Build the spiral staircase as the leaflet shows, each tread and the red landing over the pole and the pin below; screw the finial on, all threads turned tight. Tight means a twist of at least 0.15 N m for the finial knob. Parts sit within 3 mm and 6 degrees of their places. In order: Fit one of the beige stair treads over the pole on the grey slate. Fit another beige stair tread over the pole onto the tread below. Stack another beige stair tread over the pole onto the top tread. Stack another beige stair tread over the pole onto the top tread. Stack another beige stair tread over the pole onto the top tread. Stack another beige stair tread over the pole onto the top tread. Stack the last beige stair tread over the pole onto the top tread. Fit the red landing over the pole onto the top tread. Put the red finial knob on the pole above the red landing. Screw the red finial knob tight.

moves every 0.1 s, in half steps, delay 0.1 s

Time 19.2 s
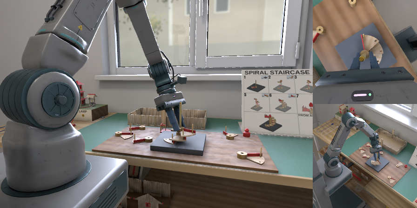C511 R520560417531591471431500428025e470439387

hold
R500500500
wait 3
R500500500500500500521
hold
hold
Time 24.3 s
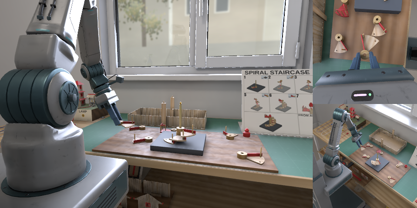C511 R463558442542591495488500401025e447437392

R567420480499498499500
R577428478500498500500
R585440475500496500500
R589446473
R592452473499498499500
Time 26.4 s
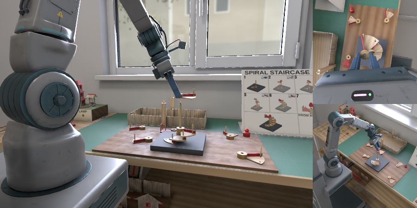C511 R519532423542591497493500400025e456428364

R503510467
R502518486
R501526499
R500530500
R499538501
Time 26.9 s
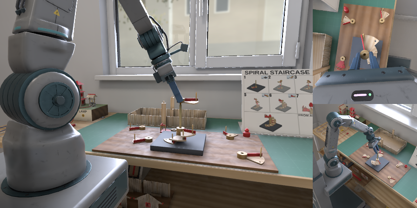C511 R520535417542591497493500400025e456427362

R500548500
R503562500
R500564500
R500552500
R500536500
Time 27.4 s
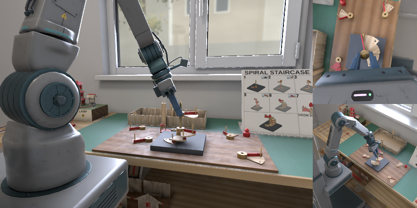C511 R519548417542591497493500400025e460430370

R500526500
R500524500
R501524501
R501522501
R500514500
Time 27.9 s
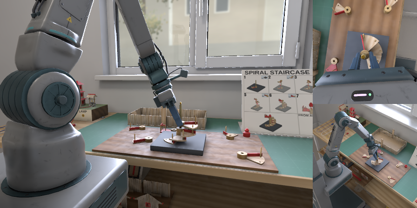C511 R519556417542591497493500400025e463432376

hold
hold
R500500500
hold
hold
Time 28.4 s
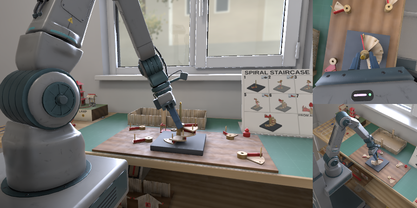C511 R519557417542591497493500400025e464433377

hold
R500500500500500500521
hold
hold
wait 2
R500484500
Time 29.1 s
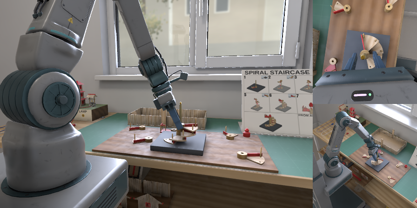C511 R519557417542591497493500400046e464433377

R500464500
R501432499
R503408497500504503500
R525412482500516508500
R552436464502532515500
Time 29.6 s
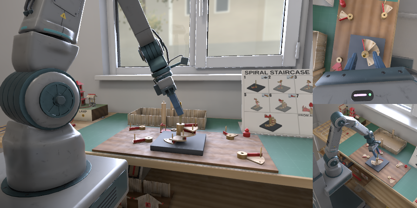C511 R520542416541591496491500400046e459429368

R577480448504542522500
R585514442507546525500
R588536439510548525500
R588544442512550522500
R584550441514550521500
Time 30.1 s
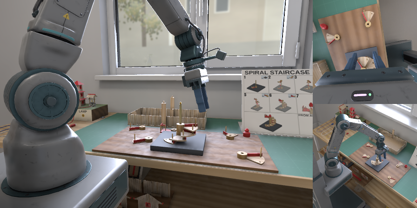C511 R540542403519598490455500411046e469431367

R580558445515548519500
R573564450516544518500
R567570453516540515500
R552562464510528509500
R537548474504514504500
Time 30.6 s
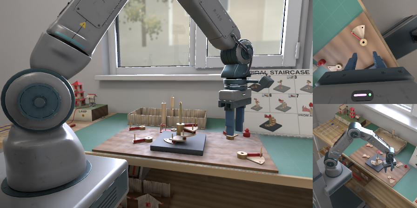C511 R559557390501600499424500436046e492442368

R518526489
R507510495501500499500
hold
hold
R500500500
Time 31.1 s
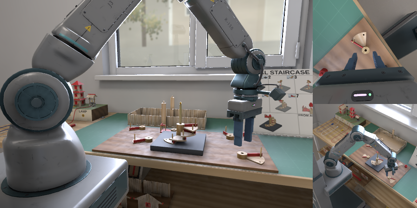C511 R562562388500600500422500438046e499446367

hold
R499510499
R497524500
R496536499
R497542500
R499538499
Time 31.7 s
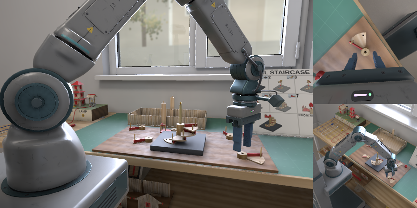C511 R562567388500600500422500438046e501448368

R500530500
R499516499
hold
R500500500
R500500500500500500468
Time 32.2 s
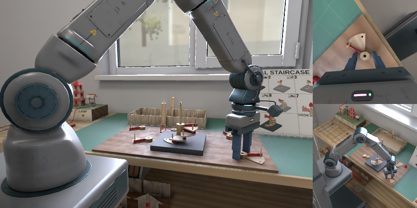C511 R562573388500600500422500438046e504451368

hold
hold
hold
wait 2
R500480500
R499458501500498500500
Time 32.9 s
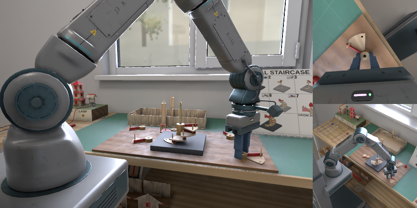C511 R562573388500600500422500438025e504451369

R492428506500490500500
R481410515500480500500
R466402526500470500500
R451408536500464500500
R437420548499462501500
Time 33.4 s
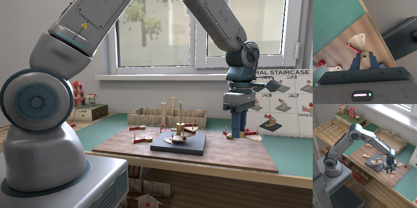C511 R558555391501600500430501429025e494442365

R428432556499462501500
R423440560499462501500
R419446562500462500500
R418452563501462501500
R415460563501462501500
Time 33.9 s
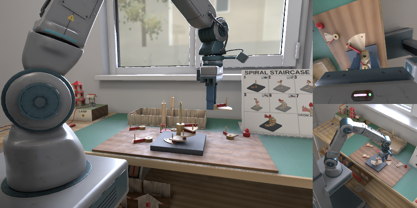C511 R540537404501600500458500409025e477433363

R415472566499466501500
R417486565500472500500
R433498553500482500500
R455504535501492501500
R478506518
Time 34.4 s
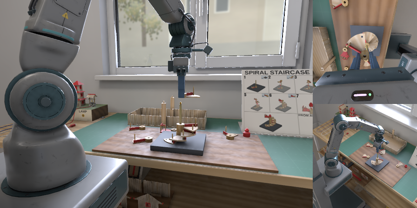C511 R519531420501600500484500401025e467430363

hold
R500500500500500500500
hold
R501500499
R504502493
R508504485
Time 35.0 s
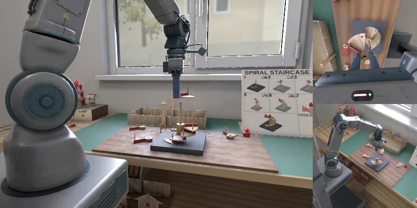C511 R517532422500600500485500401025e467430364

R513504477
R514504472
R510510480
R505518491
R500524500
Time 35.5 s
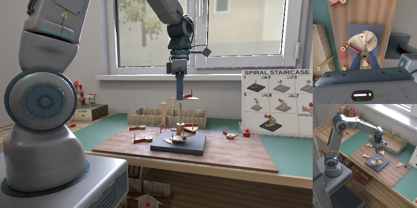C511 R519534417500600500485500401025e467430363

R500528500
R500534500
R500542500
R503552500
R503550500
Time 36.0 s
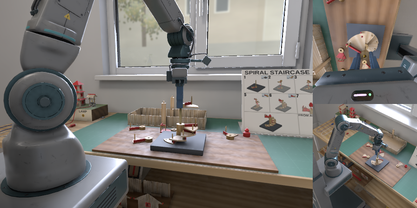C511 R519541417500600500485500401025e471431365

R501540499
R501530499
R501524499
R501522501
R501524501
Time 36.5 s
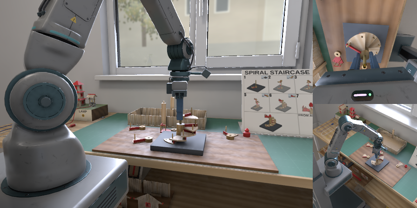C511 R519551417500600500485500401025e475434368

R501522501
hold
hold
hold
R500500500
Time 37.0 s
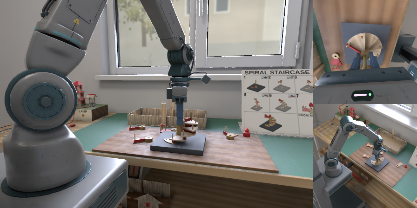C511 R519555417500600500485500401025e477435370

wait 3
R500500500500500500510
hold
hold
R500500500
R500494500
R499480501
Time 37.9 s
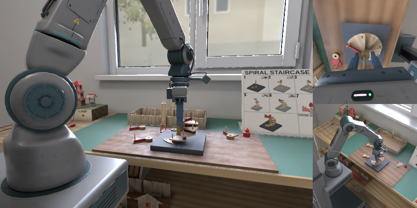C511 R519555417500600500485500401035e477435370

R487472505500494500500
R465480509500484500500
R445496515500474500500
R437510518500468500500
R439518520500464500500
